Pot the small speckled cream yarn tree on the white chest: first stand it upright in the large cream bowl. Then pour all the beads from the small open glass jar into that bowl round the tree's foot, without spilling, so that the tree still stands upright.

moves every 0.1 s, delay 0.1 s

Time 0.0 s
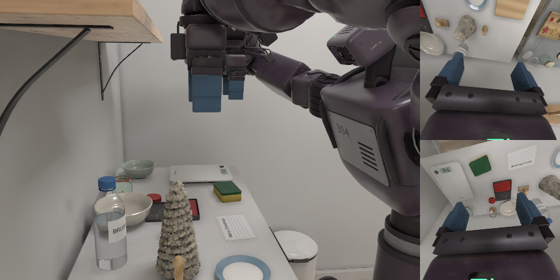C514 R518535489500600500511500401094e540510570 L501523378500600500511500401094e548494306

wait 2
R501501498499500499500
R502502494497499498500
R503503489495499496500
R505504485493499495500e496501498
R506505481491499494500e496500498
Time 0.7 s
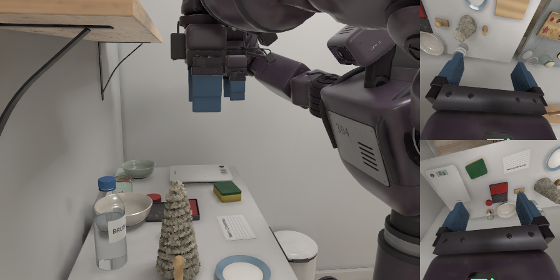C514 R519536486504600495512494401094e538511569 L501523378499600500511500401094e548494306

R508505478489499492500e495501497
R509505474487499490500e492503495
R510503470485500489500e492504496
R513501468484501487500e492503496
R514499465483502486500e491503495
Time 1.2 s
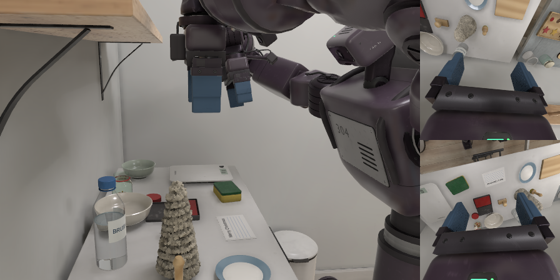C514 R523538473520594473510471405094e535512567 L501523378500600500511500401094e548494306

R513497463482503484500e490503495
R512495462481505483500e489505493
R511492462481507482500e489506493
R509489461481509480500e489505493
R506486461481510479500e488505491
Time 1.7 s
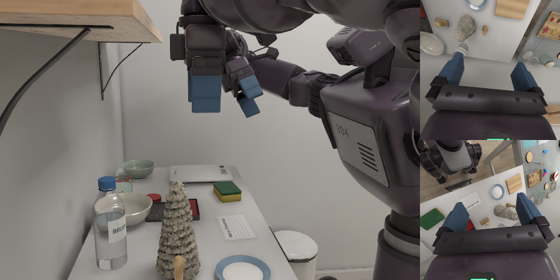C514 R530535454541572444490442419094e529514564 L501523378500600500511500401094e548494306

R502486462482512478500e488506491
R496486463483514478500e488505491
R491486465485516478500e488505490
R487488467487518477500e488506490
R482492469489520477500e488506489
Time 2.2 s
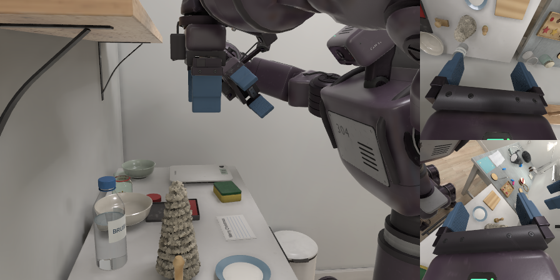C514 R528528434544534417449434445094e523516559 L501523378500600500511500401094e548494306

R478496471492521478500e488506489
R474501474494521478500e488505488
R472505477496522479500e489505489
R471511481498522480500e490505489
R470515484500522481500
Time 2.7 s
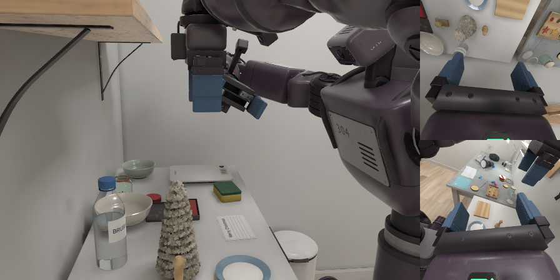C514 R516528421518511402413456479094e516519553 L501523378499600500511500401094e548494306

R471520487501521482500
R473523490503520484500e491505490
R474526494505520485500
R477527497506518487500
R481527499506517488500
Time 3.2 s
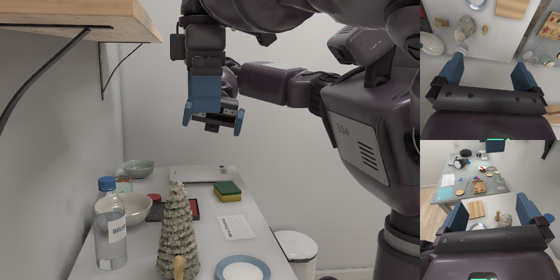C514 R502540416486515402402484512094e512521547 L501523378500600500511500401094e548494306

R484526500506515490500e494503492
R486524501507513491500e494503493
R488522503507511492500e495502494
R491519503506509494500e496501495
R494515503504507496500e497500496
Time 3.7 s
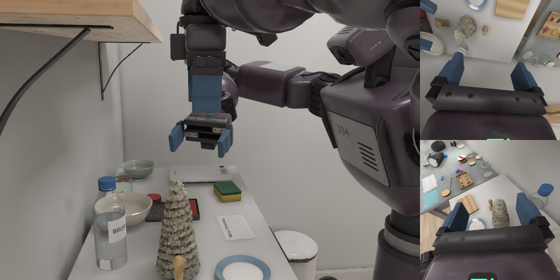C514 R494553417467529410406498534094e509523543 L501523378500600500511500401094e548494306

R496511502503506497500e498500497
R498507502502504498500
R499503501
hold
hold
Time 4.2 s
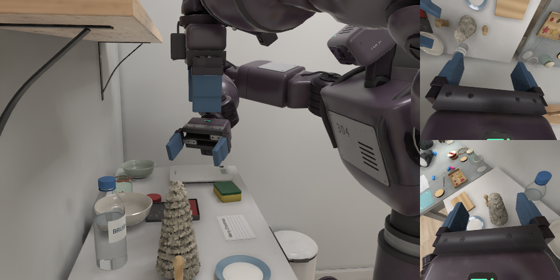C514 R493557418462534414408500540094e508523542 L501523378499600500511500401094e548494306

R497510496500500500492
R494522492
R492534488
R490539487
R490541486
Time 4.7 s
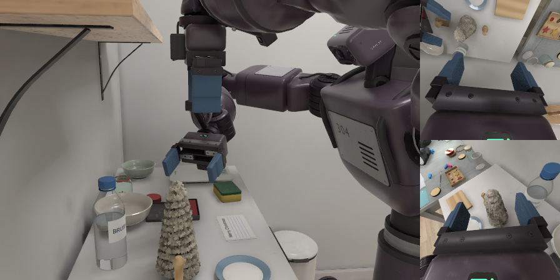C514 R490567414462534414408500540086e506530539 L501523378500600500511500401094e548494306

R490539485
R491532484
R492524483
R493516485
R495511489
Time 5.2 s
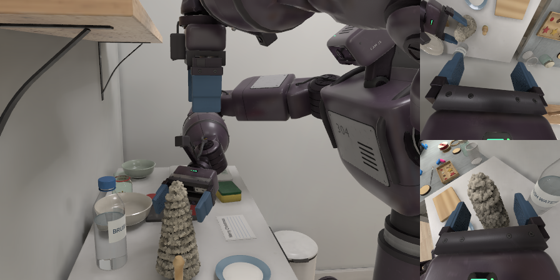C514 R486584406462534414408500540086e502546530 L501523378499600500511500401094e548494306

R497506494
hold
hold
hold
R500500500500500499460
hold
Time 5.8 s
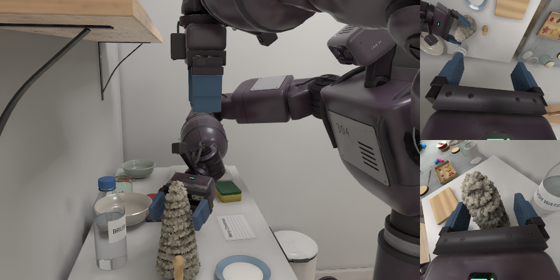C514 R485586404462534414408500540086e501549527 L501523378499600500511500401094e548494306

hold
hold
hold
hold
hold
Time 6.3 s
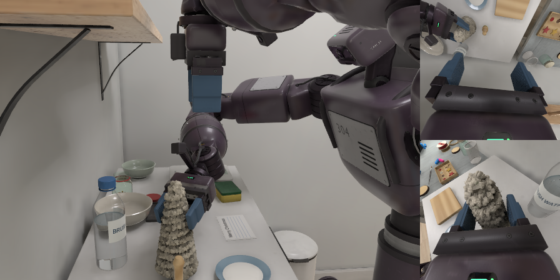C514 R484586404463534414408501540059e501549527 L501523378500600500511500401094e548494306

hold
hold
hold
hold
R500493500500500501500
